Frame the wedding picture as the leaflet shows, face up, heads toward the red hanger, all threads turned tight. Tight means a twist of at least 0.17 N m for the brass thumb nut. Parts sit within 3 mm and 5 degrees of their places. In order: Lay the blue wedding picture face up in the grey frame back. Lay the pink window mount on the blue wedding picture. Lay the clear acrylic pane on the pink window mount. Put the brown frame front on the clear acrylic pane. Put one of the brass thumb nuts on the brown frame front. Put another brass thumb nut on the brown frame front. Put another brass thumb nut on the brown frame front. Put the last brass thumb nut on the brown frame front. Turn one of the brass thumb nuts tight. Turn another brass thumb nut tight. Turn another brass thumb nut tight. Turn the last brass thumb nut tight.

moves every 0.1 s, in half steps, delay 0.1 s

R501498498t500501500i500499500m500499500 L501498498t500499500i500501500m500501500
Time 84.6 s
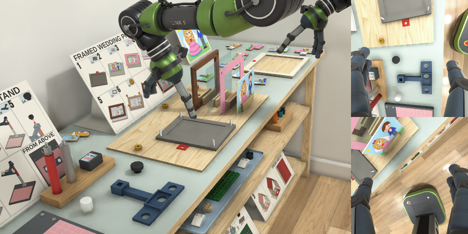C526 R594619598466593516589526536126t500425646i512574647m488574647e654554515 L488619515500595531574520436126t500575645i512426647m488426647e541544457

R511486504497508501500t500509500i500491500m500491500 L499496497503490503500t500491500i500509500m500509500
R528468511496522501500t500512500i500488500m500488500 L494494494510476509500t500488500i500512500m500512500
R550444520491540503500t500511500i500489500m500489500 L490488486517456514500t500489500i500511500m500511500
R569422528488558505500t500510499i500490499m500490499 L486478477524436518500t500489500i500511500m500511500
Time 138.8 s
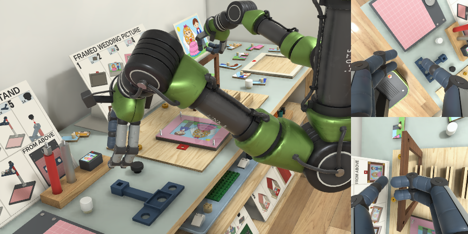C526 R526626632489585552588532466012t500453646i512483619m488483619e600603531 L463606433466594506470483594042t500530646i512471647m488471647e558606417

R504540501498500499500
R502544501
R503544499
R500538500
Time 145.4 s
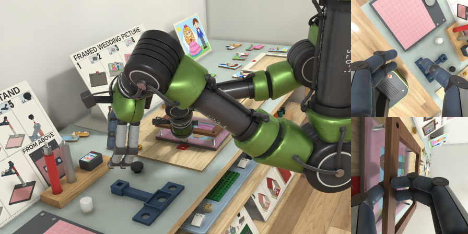C526 R496655558506537593503407537000t500468645i512484618m488484618e578599512 L463607433466594506470483594042t500530646i512471647m488471647e558606417

R504510501490498505500
R503510503489500507500
R503510503489500507500
R503506503492500506500
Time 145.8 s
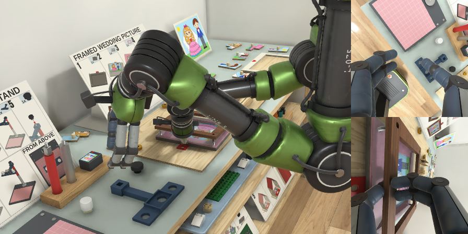C526 R496657559504543590506410542000t500468645i512484618m488484618e580599513 L463606433466594506470483594042t500530646i512471647m488471647e558606417

hold
hold
hold
Rt500502500i500504507m500504507
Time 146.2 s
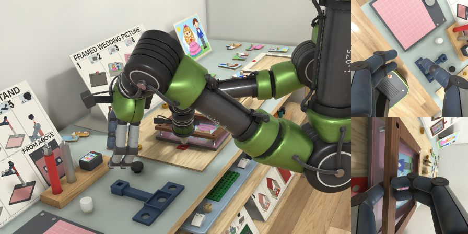C526 R496657559503545589507411544000t500468645i512484618m488484618e581600513 L463607433466594506470483594042t500530646i512471647m488471647e558606417

Rt500501500i500510510m500510510
Rt500501500i500511511m500511511
Ri500513510m500513510
Ri500514509m500514509
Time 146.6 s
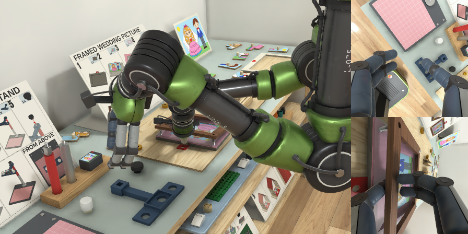C526 R496657559503545589507411544009t500468645i512494629m488494629e581600513 L463607433466594506470483594042t500530646i512471647m488471647e558606417

Ri500514509m500514509
Ri500515508m500515508
Ri500515507m500515507
Ri500516506m500516506
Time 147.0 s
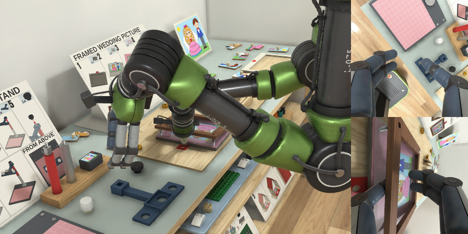C526 R496657559503545589507411544024t500468645i512509639m488509639e581600513 L463607433466594506470483594042t500530646i512471647m488471647e558606417

Ri500517505m500517505
Ri500516504m500516504
Ri500512503m500512503
hold
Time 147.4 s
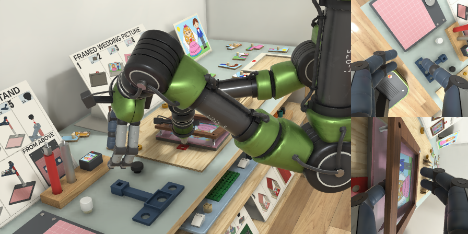C526 R496657559503545589507411544045t500468645i512530645m488530645e580600513 L463607433466594506470483594042t500530646i512471647m488471647e558606417

hold
R498500493i500501500
R494500486
R492498480
R492498480
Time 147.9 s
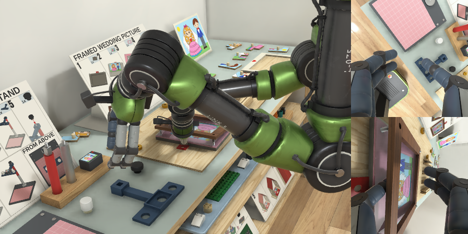C526 R496658557503544590507411544048t500468645i512533646m488533646e579599513 L463606433466594506470483594042t500530646i512471647m488471647e558606417

R492498480
R492500480
R490500478
R492500480
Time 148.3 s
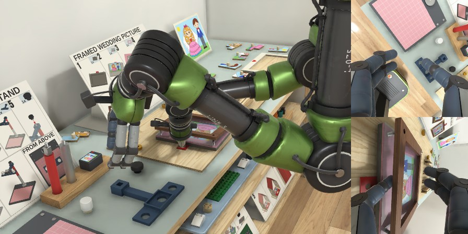C526 R494658554503544590507411544048t500468646i512533646m488533646e577599512 L463607433466594506470483594042t500530646i512471647m488471647e558606417

R493502483
R496504486
R494504486
R492498480
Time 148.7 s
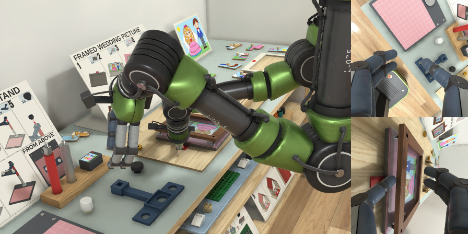C526 R492658551503544590507411544048t500468646i512533646m488533646e576598511 L463607433466594506470483594042t500530646i512471647m488471647e558606417

R488482477
R487464475
R490448478
R495444484i500500501
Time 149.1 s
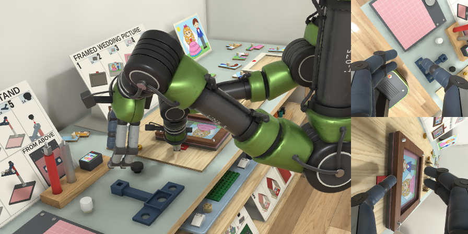C526 R490655548503544590507411544047t500468646i512533646m488533646e574597510 L463607433466594506470483594042t500530646i512471647m488471647e558606417

R499458491
hold
hold
hold
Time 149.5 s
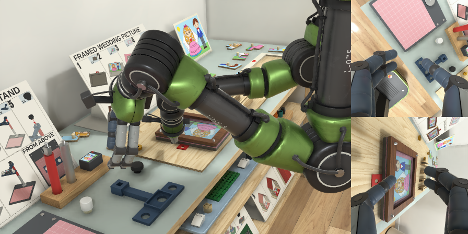C526 R489649546503545589507411544047t500468646i512533647m488533646e575597509 L463607433466594506470483594042t500530646i512471647m488471647e558606417

hold
R502498501
R502488501e497488501 L502488501e498490499
R502472501e497472501 L502470501e498472499
R502452501e498456499 L502452501e498456499
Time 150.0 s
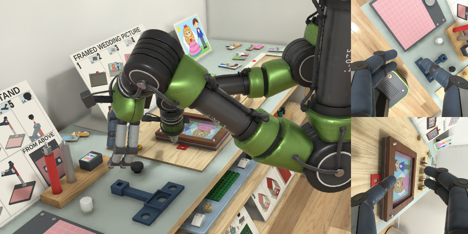C526 R489647546503545589507411544047t500468646i512533647m488533646e574596509 L463605433466594506470483594042t500530646i512471647m488471647e558605417

R504442501e498446499 L504442501e498448499
R504444501e498444499 L504444501e500444500
R504456501e497450501 L504454501e502452501
R502474501
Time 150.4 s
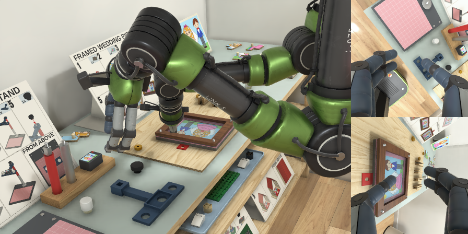C526 R489638546503545589507411544047t500468646i512533647m488533646e574587509 L463596433466594506470483594042t500530646i512471647m488471647e558596417

hold
hold
hold
hold
B502495500
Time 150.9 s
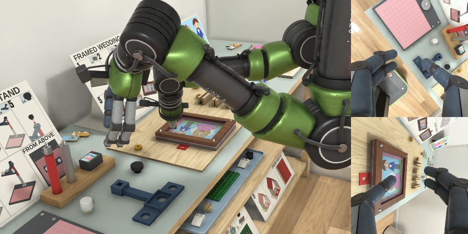C526 R489637546503545589507411544047t500468646i512533647m488533646e574585509 L463595433466594506470483594042t500530646i512471647m488471647e558595417

B505486500
L503496503 B509476501
B513467501
B516458501
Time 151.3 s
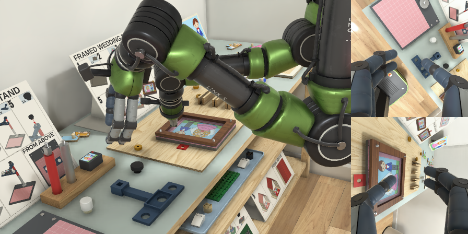C526 R490637552503544590507410544047t500468646i512533647m488533646e576585519 L464595439466594506470483594042t500530646i512471647m488471647e560595426

R503500503 B518451501
B520445501
B523441502
B524437502
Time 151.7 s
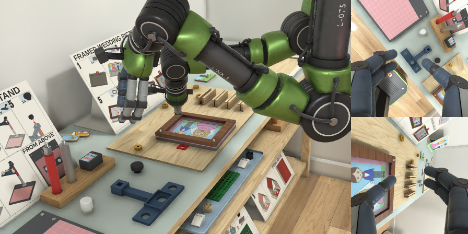C526 R494637575503545589507411544047t500468646i512533647m488533646e580585542 L468595462466594506470483594042t500530646i512471647m488471647e564595450

B525435502
B525434501
B525435501
B523437501
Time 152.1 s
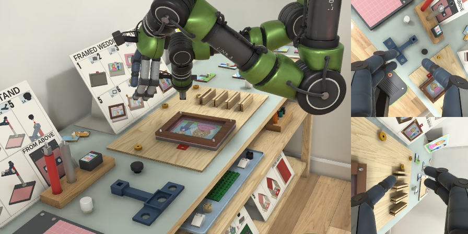C526 R499637603502545589507411544047t500468646i512533647m488533646e585585571 L473595491466594506469483594042t500530646i512471647m488471647e569595479

B522440502
B521445502
B519452501
B515459501
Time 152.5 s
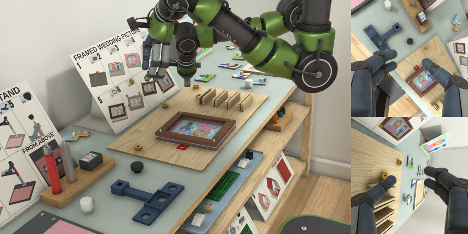C526 R503637629502545589506411545047t500468646i512533647m488533646e588585596 L478594516466594505469483594042t500530646i512471647m488471647e573595503

B512467501
B509476501
B505486500
hold
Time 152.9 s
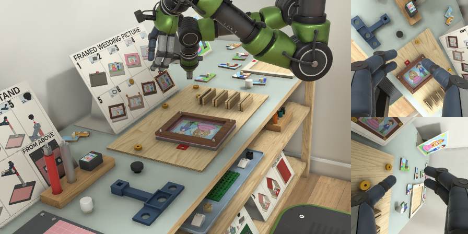C526 R505637642502545589506411545047t500468646i512533647m488533646e590585607 L480594529466594505469484594042t500530646i512471647m488471647e575595515

hold
hold
hold
hold
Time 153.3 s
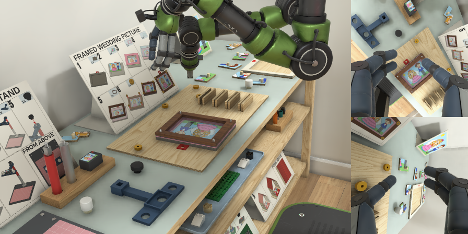C526 R505637642502544590506411544047t500468646i512533647m488533646e590585607 L480595529466594506469483593042t500530646i512471647m488471647e575595514

hold
hold
hold
hold
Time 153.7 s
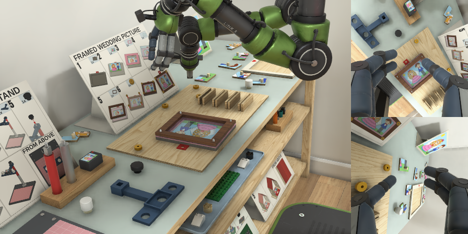C526 R505637642502545589506411544047t500468646i512533647m488533646e590585607 L480595529466594505469483594042t500530646i512471647m488471647e575595515

R520504504483502507500t500505500i500495500m500496501 L500512519501506496500t500495500i500505500m500505500
R535510509464506514500 L497528543501512492500t500493498i500505499m500505499
R549518516438512522500t500505500i500494500m500496500 L493550573500520487500t500497500i500503500m500503500
R549522516421516525500t500503500i500494500m500495500 L493562594500526485500t500494499i500505499m500505499
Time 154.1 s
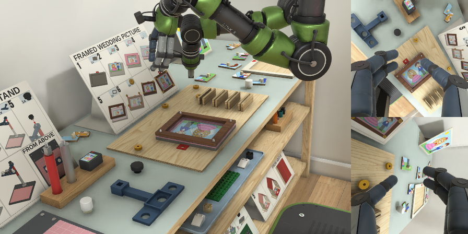C526 R508639643501555584511417554040t500472646i512529647m488530647e597588610 L480598533469595507472484595033t500525645i512475646m488475646e574595515

R535534509407518522500t500501500i500499500m500499500 L491572606500530485500t500488497i500510498m500510498
R515548499402518519500t500505499i500496499m500495499 L492576611501530484500t500497500i500503500m500503500
R498564487402516510500t500501500i500498500m500497500 L491578613499528483500t500504501i500498501m500498501
R488574479408514504500t500504499i500496499m500497499 L491576613499528485500
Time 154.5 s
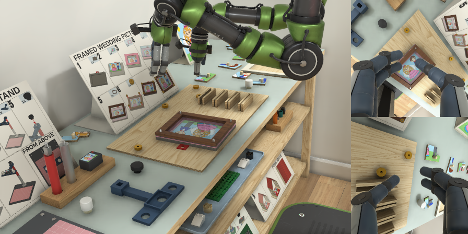C526 R513646643499589546526456586033t500476645i512525646m488526646e603590617 L478610550479597511486486598021t500518644i512481646m488481646e569594516

R490570478422512500500t500499500i500499500m500499500 L493576613499528485500
R496558480441510500500 L495576614498528487500
R502536486464508501500 L499576615497526489500
R502518492 L499576615497524489500
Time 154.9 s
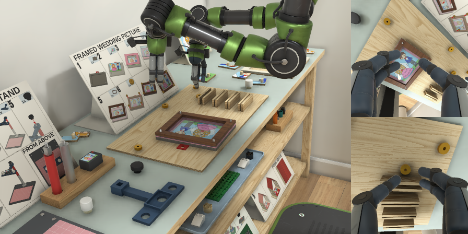C526 R511658638500600505533495594031t500476645i512523646m488524646e597588623 L477623569490599511501489599031t500525645i512477647m488477647e560593520

R503504497494502500500i500501500 L501574614497524491500
L501574616497524491500
L501574616496522492500
L502576616494522492500
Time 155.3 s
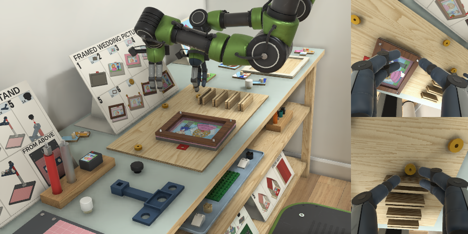C526 R512659638500600500534500594031t500476645i512524646m488524646e597587624 L477634586497599509512491599031t500525645i512477647m488477647e554591526

L505576615493520496500
L507574614492520498500
L509572610494518500500
L509566602493518502500
